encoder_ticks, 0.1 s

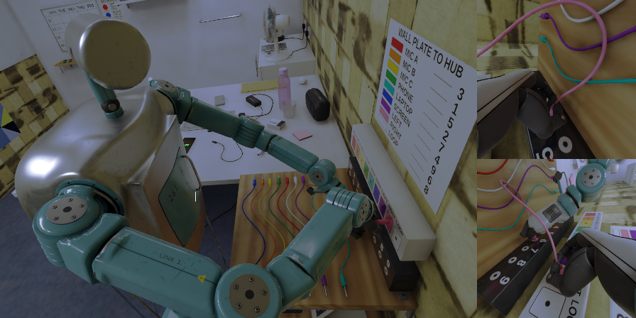R joints 77 21 -83 74 66 -39 -50, 625 -28 167, 64 -8 -77, -2 99 -12, 0, tips 19 39 104, 19 53 105, 7 45 63. L joints 56 16 -68 55 68 -31 -79, 626 71 24, 64 9 -77, 1 99 13, 0, tips 18 -39 104, 19 -53 105, 7 -45 63. Torso joints 356. Base. Camera 395 -504 778, -16 78 -60, 99 8 -15
2923,2283,1102,2893,2801,1600,1482,0,19,39,104,19,53,105,7,45,63,2690,2226,1269,2675,2821,1696,1154,0,18,-39,104,19,-53,105,7,-45,63,356,0,0,2048

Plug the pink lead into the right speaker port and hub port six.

2927,2265,1106,2851,2827,1606,1447,0,19,54,96,22,40,98,7,45,62,2701,2206,1276,2631,2853,1699,1112,0,19,-53,96,22,-39,97,7,-45,63,356,0,0,2048
